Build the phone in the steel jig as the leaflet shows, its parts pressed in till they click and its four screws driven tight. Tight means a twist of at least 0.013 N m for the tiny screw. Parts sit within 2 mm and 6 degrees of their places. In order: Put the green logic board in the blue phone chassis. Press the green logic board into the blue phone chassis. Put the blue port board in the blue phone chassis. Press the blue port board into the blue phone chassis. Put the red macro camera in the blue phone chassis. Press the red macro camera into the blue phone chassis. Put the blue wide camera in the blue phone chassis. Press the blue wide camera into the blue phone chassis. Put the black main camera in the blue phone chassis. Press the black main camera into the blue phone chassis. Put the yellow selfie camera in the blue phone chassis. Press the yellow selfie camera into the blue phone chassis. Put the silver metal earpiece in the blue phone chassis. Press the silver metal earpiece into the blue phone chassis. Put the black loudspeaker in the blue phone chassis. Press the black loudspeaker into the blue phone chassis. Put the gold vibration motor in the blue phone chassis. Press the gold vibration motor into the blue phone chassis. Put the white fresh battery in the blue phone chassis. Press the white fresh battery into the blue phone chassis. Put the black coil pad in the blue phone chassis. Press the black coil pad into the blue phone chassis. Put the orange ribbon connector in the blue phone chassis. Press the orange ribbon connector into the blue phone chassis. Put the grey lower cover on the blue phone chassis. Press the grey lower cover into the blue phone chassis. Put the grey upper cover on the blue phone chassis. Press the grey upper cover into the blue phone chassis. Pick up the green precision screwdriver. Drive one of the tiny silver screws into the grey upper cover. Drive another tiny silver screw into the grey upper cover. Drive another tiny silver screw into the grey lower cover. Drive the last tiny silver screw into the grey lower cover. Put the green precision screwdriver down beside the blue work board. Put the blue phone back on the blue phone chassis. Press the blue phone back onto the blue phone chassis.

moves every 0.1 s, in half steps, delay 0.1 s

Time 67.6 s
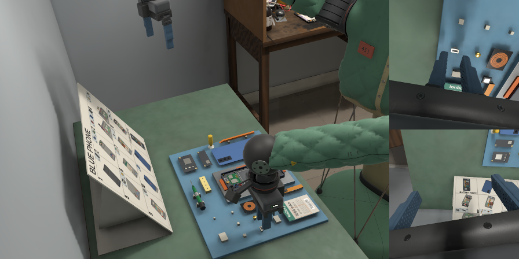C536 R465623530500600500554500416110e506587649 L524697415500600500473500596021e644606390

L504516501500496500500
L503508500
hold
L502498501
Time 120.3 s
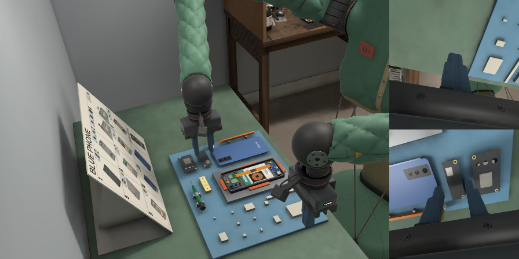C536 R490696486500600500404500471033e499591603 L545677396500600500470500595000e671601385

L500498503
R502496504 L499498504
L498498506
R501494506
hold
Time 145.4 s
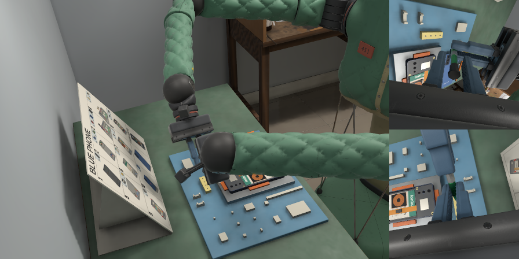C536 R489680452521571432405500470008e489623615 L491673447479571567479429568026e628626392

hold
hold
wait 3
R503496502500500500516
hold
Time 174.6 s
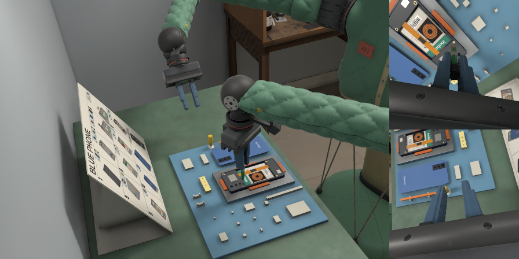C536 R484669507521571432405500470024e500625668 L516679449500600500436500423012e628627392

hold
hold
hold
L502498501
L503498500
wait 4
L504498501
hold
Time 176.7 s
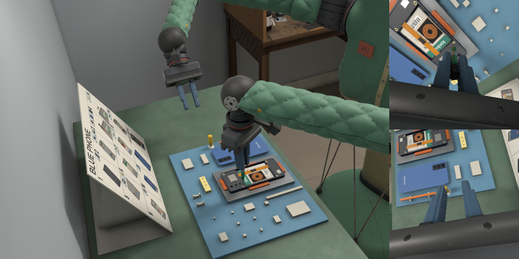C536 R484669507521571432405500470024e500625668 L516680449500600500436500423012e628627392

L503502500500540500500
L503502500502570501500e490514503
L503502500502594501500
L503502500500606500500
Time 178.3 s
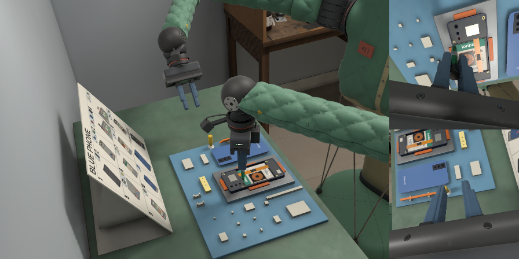C536 R484669507521571432405500470024e500625668 L516680450500600500528500596012e628634391

L503502500500608500500e489514504
L503502500500608500500
L503502500500606500500e489514504
L503502500500608500500
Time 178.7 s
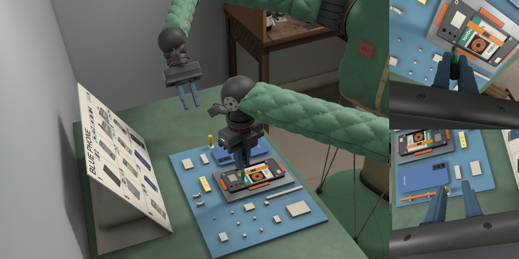C536 R484669507521571432405500470024e500625668 L515680450500600500588500547012e627636391

L503502500500606500500e493514502
L503502500500610500500
L503502500500608500500e492510504
L504502501500608500500
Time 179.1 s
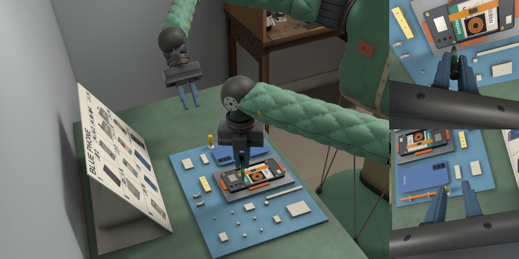C536 R484669507521571432405500470024e500625668 L515680450500600500595500468012e627637391

L504502501500608500500
L503502500500608500500e489514504
L503502500500608500500
L504502498500606500500
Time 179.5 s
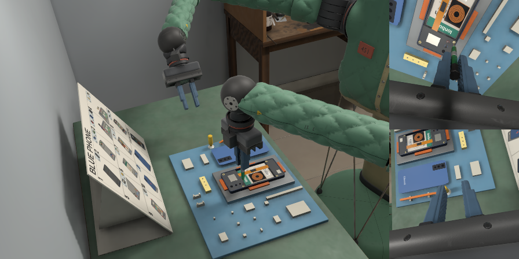C536 R484669507521571432405500470024e500625668 L515680450500600500542500409012e627638391

L503500500500598500500e492508504
L503500500500562500500
L503502500500522500500
hold
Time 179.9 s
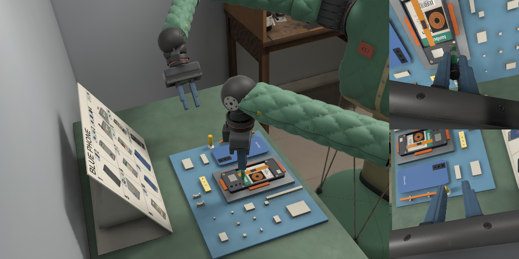C536 R484669507521571432405500470024e500625668 L516680450500600500478500403012e627639391

hold
L503494500
L503490500500498500500
L503490500500484500500
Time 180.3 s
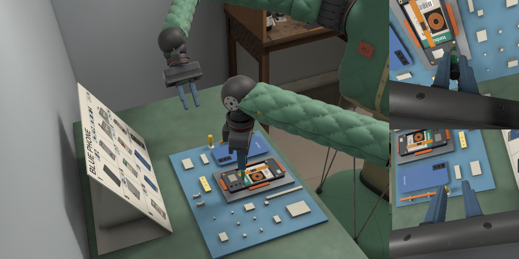C536 R484669507521571432405500470024e500625668 L516679450500600500476500403012e627639391

L503490500500466500500
L503492500500438500500
L503496500500412500500e492500504
L503498500500398500500
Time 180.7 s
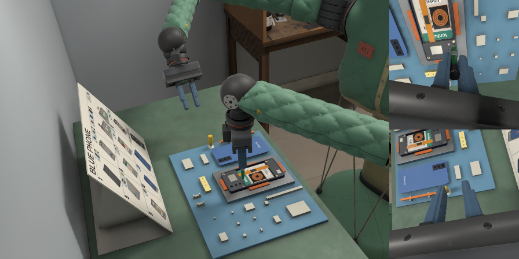C536 R484669507521571432405500470024e500625668 L516678450500600500502500400012e627638391

L503498500500400500500e492500504
L503500500500400500500
L503496500500398500500e491496505
L503498500500396500500
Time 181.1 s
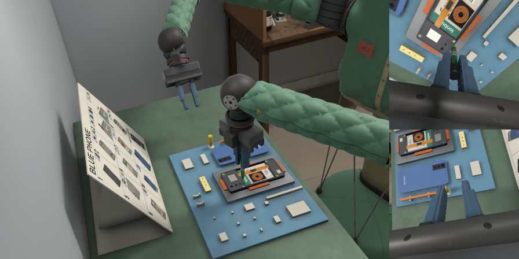C536 R484669507521571432405500470024e500625668 L515678449500600500571500430012e627637391

L503496500500396500500
L503496500500398500500e492500504
L503496500500398500500
L503496500500398500500e491494505
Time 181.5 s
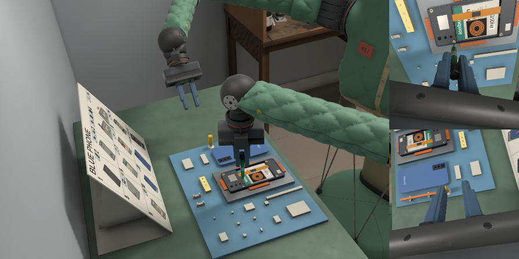C536 R484669507521571432405500470024e500625668 L515679450500600500600500501012e627636391

L503498500500398500500
L503496500500400500500
L503498500500396500500e492500504
L503498500500396500500
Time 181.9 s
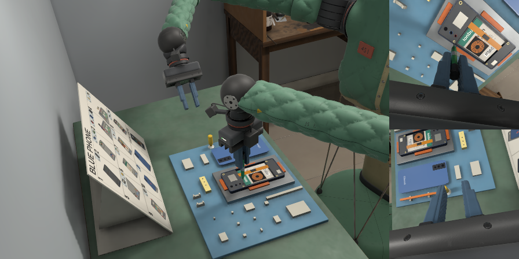C536 R484669507521571432405500470024e500625668 L515678450500600500571500571012e628634391

L503496500500398500500
L503496500500400500500e492500504
L503496500500400500500
L504498501500398500500e491494505
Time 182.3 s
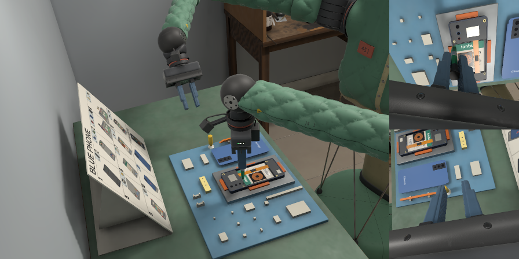C536 R484669507521571432405500470024e500625668 L515678450500600500500500600012e628632391

L503498500500396500500
L503496500500398500500e491496505
L503498500502398501500
L503496500499396502500e491494505
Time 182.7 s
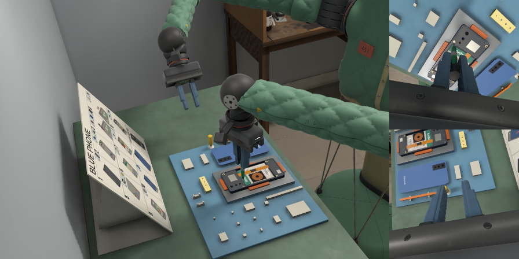C536 R484669507521571432405500470024e500625668 L515679450500600500430500571012e628630391

L504496498500398500500
L503496500500400500500
L503498500500398500500e491496505
L503496500500398500500
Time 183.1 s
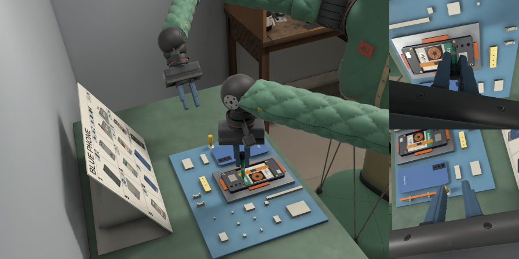C536 R484669507521571432405500470024e500625668 L515679449500600500400500501012e628628392

L503496500499406502500e495494503
L503498500499438502500
L503496500500472500500
L503498500500488500500
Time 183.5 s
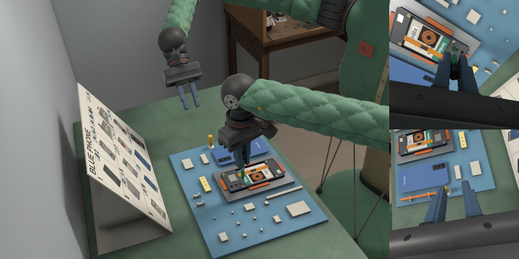C536 R484669507521571432405500470024e500625668 L515678450500600499420500440012e628626392

L503498500500492500500
L503496500500492500500
L503496500502490501500
L503496500502490501500
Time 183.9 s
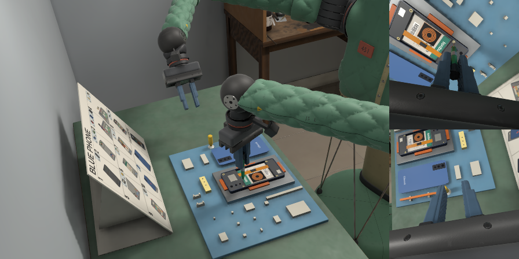C536 R484669507521571432405500470024e500625668 L515679450500600500425500434012e628626392

L503498500500492500500
L503496500500492500500
L503496500500490500500
L503496500500490500500
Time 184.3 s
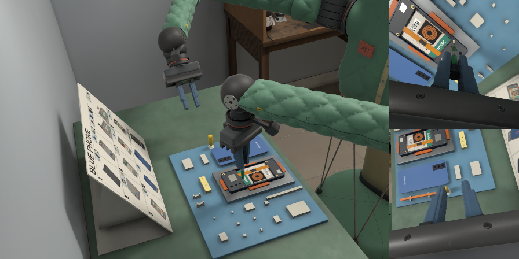C536 R484669507521571432405500470024e500625668 L515679450500600500430500429012e628626392

L503498500500492500500e492484507
L503498502500492500500e491464511
L503496502500490500500e493458512
L503498502500492500500e492450517
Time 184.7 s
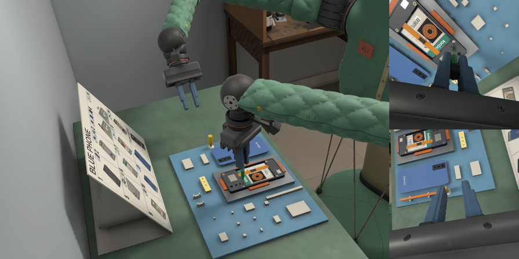C536 R484669507521571432405500470024e500625668 L515679450500600500435500424012e629621393

L500500513e484412533
L500500516500494500500e479376552
L503494500500490500500e485362564
L506490482500486503500e493380563
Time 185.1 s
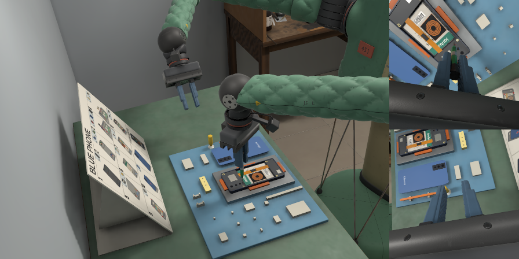C536 R484669507521571432405500470024e500625668 L515680452501600500439500421012e628600399

L505490484500488503500e493428545
L505494494500490500500e483468528
L502498497500490500500e480480522
L501498498e481490518
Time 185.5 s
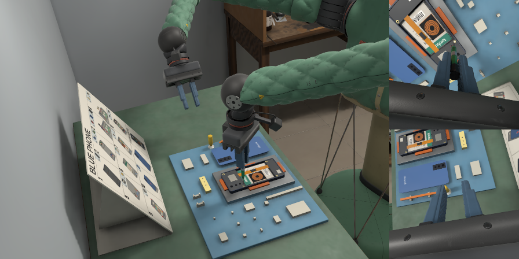C536 R484669507521571432405500470024e500625668 L516678450500600500447500415012e629580409

L503498500500498500500
hold
hold
hold
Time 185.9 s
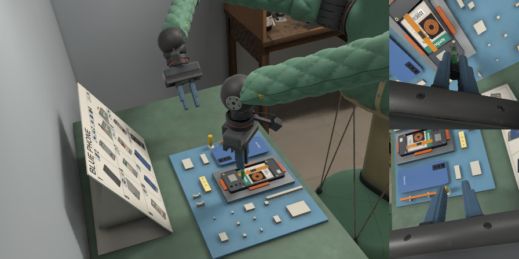C536 R484669507521571432405500470024e500625668 L515679449500600500449500414012e629578411

L504498501
L504500501
hold
L503502500
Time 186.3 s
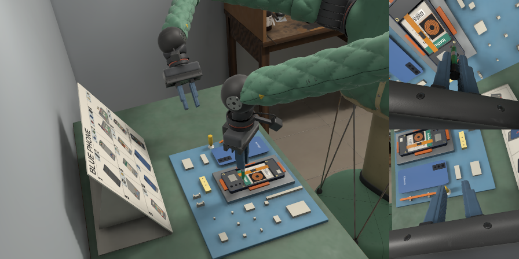C536 R484669507521571432405500470024e500625668 L516679450500600500449500414012e629578411

hold
L503498500
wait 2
L501498498
hold
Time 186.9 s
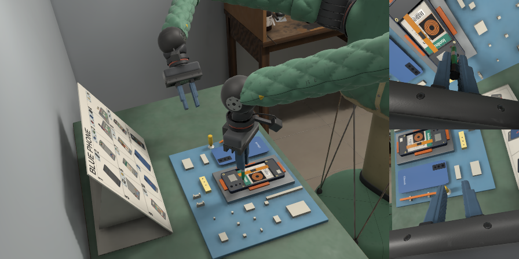C536 R484669507521571432405500470024e500625668 L516679450500600500449500414012e628578411

hold
L504496501
L503496500
hold
hold
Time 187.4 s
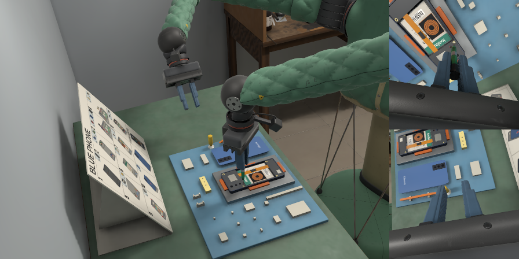C536 R484669507521571432405500470024e500625668 L515679450500600500449500414012e628578411

hold
L504498501
hold
L503498500
L500498500
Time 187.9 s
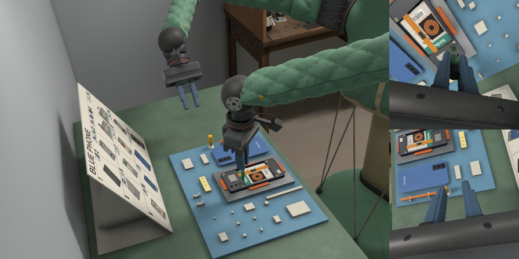C536 R484669507521571432405500470024e500625668 L516679450500600500449500414012e628578411

hold
L503498500
hold
hold
L504500498
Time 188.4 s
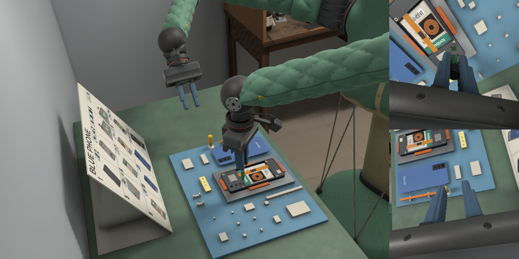C536 R484669507521571432405500470024e500625668 L515680450500600500449500414012e628578411

L504502498500502500500
L506502499500518500500e486516499
L504502498500542500500
L503502500500570500500e487538485
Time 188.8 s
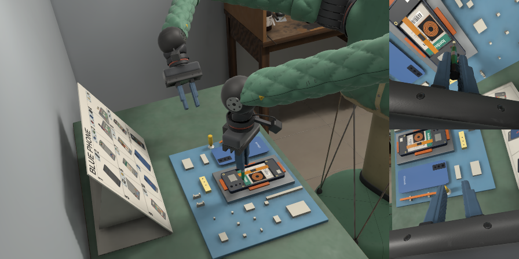C536 R484669507521571432405500470024e500625668 L516680450500600500441500419012e628579411

L503502500500594500500
L503502500500604500500e489550476
L504502498500604500500
L503502500500606500500e488548480
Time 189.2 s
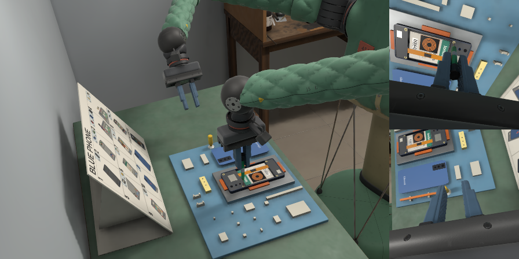C536 R484669507521571432405500470024e500625668 L515680450500600500403500477012e629585406

L503502500500606500500
L503502500500608500500e488544486
L504502498500604500500
L504502501500606500500e487542487
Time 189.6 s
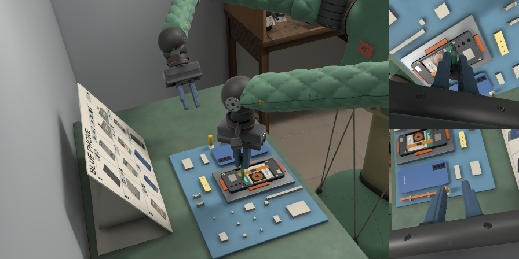C536 R484669507521571432405500470024e500625668 L515680449499600500415500553012e630593402

L504502501500608500500
L503502500500606500500e486538492
L504502498501608498500
L503502500500608500500e485536493
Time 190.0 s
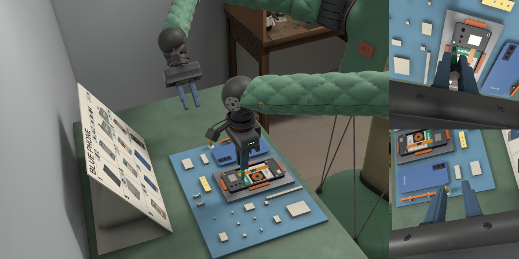C536 R484669507521571432405500470024e500625668 L515680450499600500480499598012e630600399

L503502500500606500500
L504502501500606500500e487534495
L506502499500608500500
L503502500500606500500e484532498
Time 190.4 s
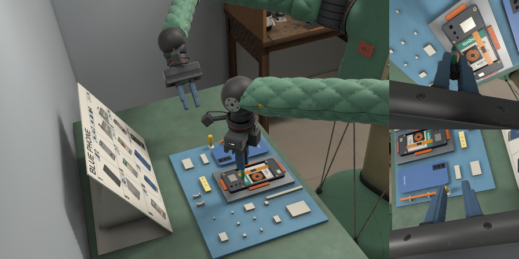C536 R484669507521571432405500470024e500625668 L515680450500600501556500583012e630606396

L503502500500606500500
L503502500500604500500e487530497
L504502498500608500500
L503502500500606500500e490528497
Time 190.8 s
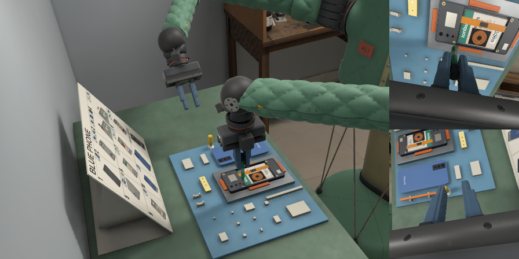C536 R484669507521571432405500470024e500625668 L515680450500600501598500517012e629611395

L504502501500606500500
L504502501499608502500e488528499
L504502498500606500500
L504502498500604500500e487526500
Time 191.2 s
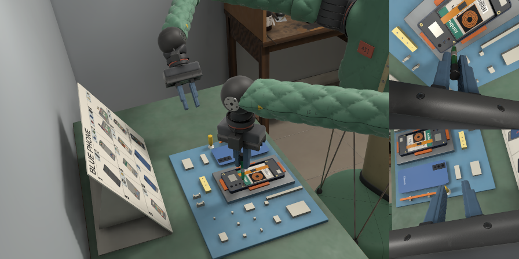C536 R484669507521571432405500470024e500625668 L516680450500600500581500441012e629615394

L503502500500606500500
L503502500500606500500e487524500
L503502500500598500500
L503502500500560500500
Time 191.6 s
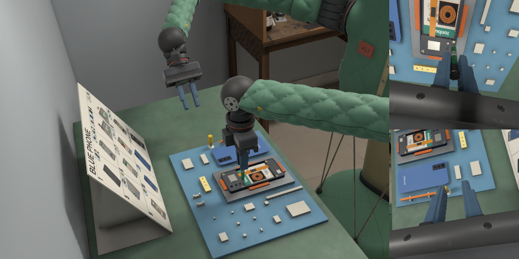C536 R484669507521571432405500470024e500625668 L515680449500600500515500401012e629619393

L504502501500522500500
hold
hold
L503494500
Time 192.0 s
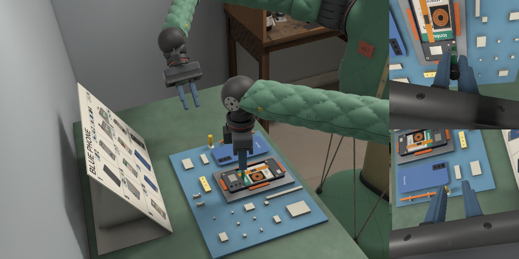C536 R484669507521571432405500470024e500625668 L516680450500600500497500400012e629620393

L503490500500498500500
L503490500500484500500e489494507
L503490500500466500500
L503490500500434500500
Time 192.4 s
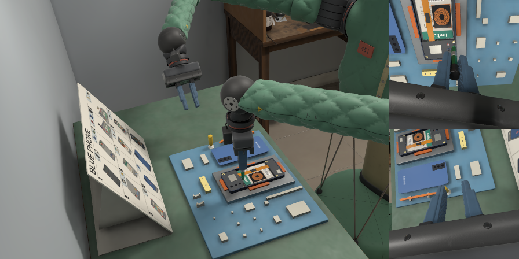C536 R484669507521571432405500470024e500625668 L515679449500600500505500400012e629619393

L503494500500408500500e485492509
L503500500500396500500
L503498500500394500500e488490509
L503498500500396500500
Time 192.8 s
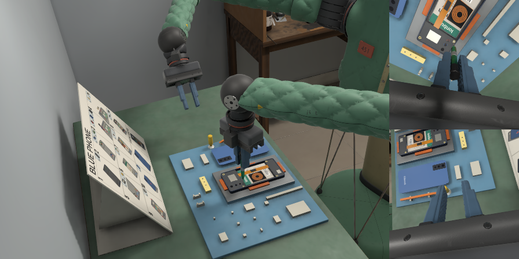C536 R484669507521571432405500470024e500625668 L516679450500600500567500426012e629616393

L503496500500394500500e487486510
L503498500500394500500
L503496500500396500500e487486510
L503498500500394500500
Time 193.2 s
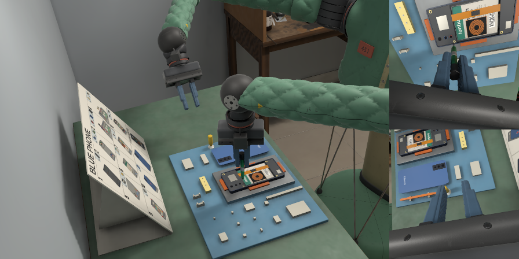C536 R484669507521571432405500470024e500625668 L515679450500600500600500498012e629612394

L503496500500394500500e486486512
L503498500500394500500
L503494500500392500500e489484511
L504498498500394500500
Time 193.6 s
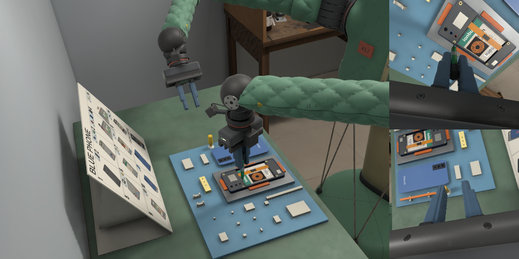C536 R484669507521571432405500470024e500625668 L515679450500600500570500571012e630608396

L503496500500396500500e487482513
L503498500500396500500
L503496500500396500500e487482513
L503496500500396500500
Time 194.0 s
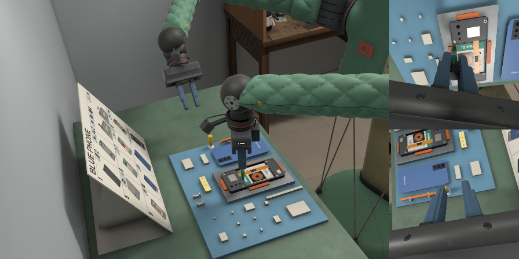C536 R484669507521571432405500470024e500625668 L515679449500600500498500600012e630602398

L503496500500394500500e488478516
L503496500500392500500
L503496500500396500500e486478517
L503498500499394502500
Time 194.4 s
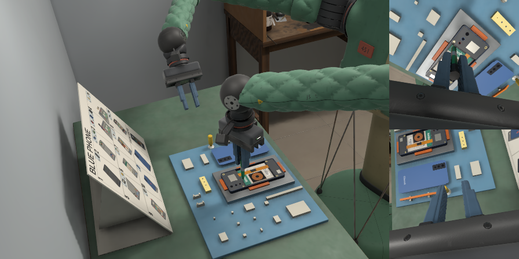C536 R484669507521571432405500470024e500625668 L515679450500600500427500568012e630596400

L503496500499392502500e485476519
L503496500500394500500e486474522
L503496500502396501500
L503498500500394500500e483474525
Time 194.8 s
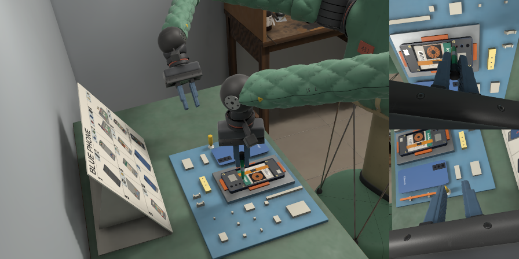C536 R484669507521571432405500470024e500625668 L515679450500600500400500495012e629588404

L503498500500392500500
L503494500499394502500e482468529
L506496499500402500500
L503496500500438500500
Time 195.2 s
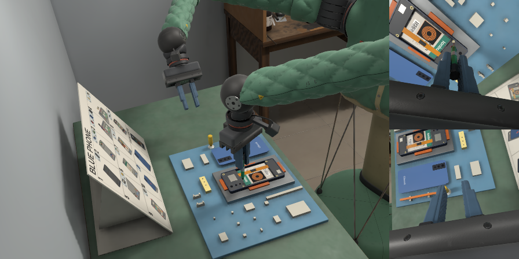C536 R484669507521571432405500470024e500625668 L515679450500600500434500425012e629580410

hold
hold
L503498500500500500500
hold
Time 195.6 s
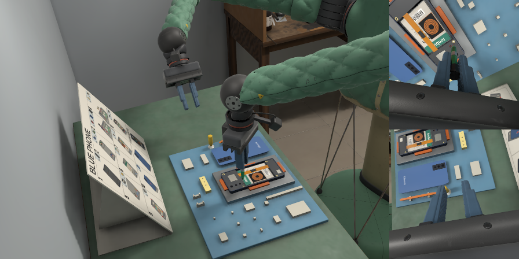C536 R484669507521571432405500470024e500625668 L515679449500600500449500414012e628577411

hold
L504498501
L504500498e483506505
L504502498
hold
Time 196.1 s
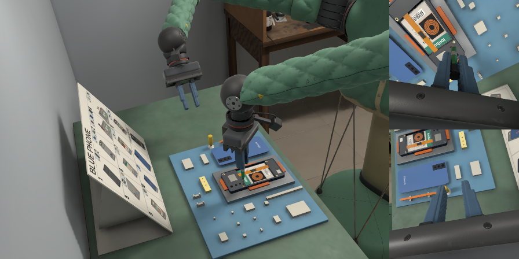C536 R484669507521571432405500470024e500625668 L515679449500600500449500414012e628577412

L503500500
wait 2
L503498500
L502498501
L503498500
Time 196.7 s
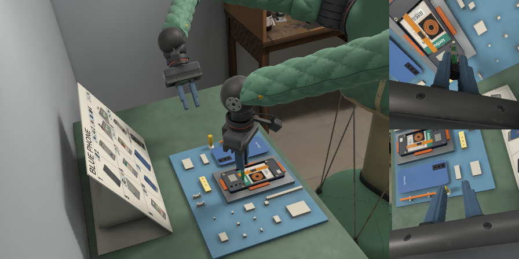C536 R484669507521571432405500470024e500625668 L515680449500600500449500414012e628577412

hold
hold
L501498498
L503498500
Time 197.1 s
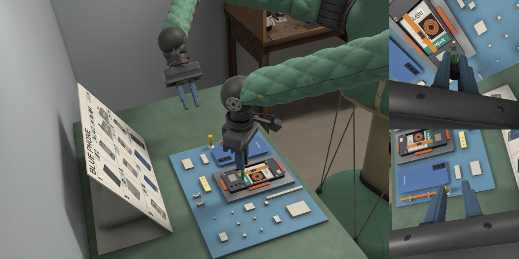C536 R484669507521571432405500470024e500625668 L515680449500600500449500414012e628577412

L504498501
hold
L504498498
L503498500
